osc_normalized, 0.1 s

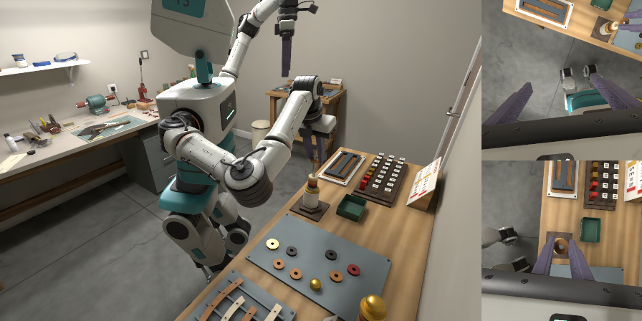R 456 -94 211, 19 32 -93, 86 -51 0, 29. L 337 160 439, 0 0 -100, 0 -100 0, 128. Base. Camera 389 -832 604, -22 85 -49, 97 22 -5

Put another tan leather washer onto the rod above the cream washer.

[0.000, -0.001, -0.089, 0.000, 0.000, 0.000, 0.99, 0.000, 0.000, 0.000, 0.000, 0.000, 0.000, -1.00, 0.000, 0.000, 0.000]
